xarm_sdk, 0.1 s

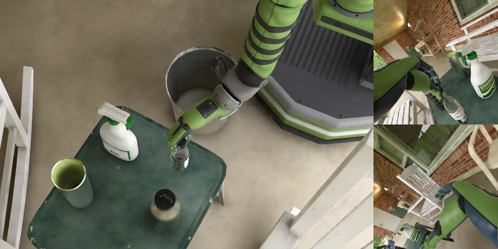R 626 -2 736, -22 97 -14, 98 21 -6, 118, tips 15 -28 141, 23 110 144, 6 110 144. L 317 720 666, 17 32 -93, -44 -82 -37, 23, tips 15 -24 147, 24 -61 144, 6 -63 145. Camera 161 1153 1834, 13 -37 -92, -92 -40 3
right.set_servo_cartesian([626.0, -1.7, 735.9, -155.8, -81.0, 78.2])
right.set_gripper_position(850)
right.move_thumb(15.1, -27.7, 140.8)
right.move_index(23.2, 110.2, 143.8)
right.move_middle(6.2, 110.4, 143.8)
left.set_servo_cartesian([316.6, 720.0, 665.6, -158.4, 0.0, -28.2])
left.set_gripper_position(164)
left.move_thumb(14.7, -24.3, 147.0)
left.move_index(23.5, -61.3, 143.8)
left.move_middle(6.0, -62.9, 144.5)

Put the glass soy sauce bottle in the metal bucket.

right.set_servo_cartesian([626.2, -1.5, 735.8, -156.1, -81.1, 78.5])
left.set_servo_cartesian([317.0, 720.1, 677.0, -158.5, 0.0, -28.2])
left.set_gripper_position(60)
left.move_thumb(16.7, -46.7, 145.8)
left.move_index(20.9, -45.0, 137.7)
left.move_middle(5.9, -51.3, 139.9)
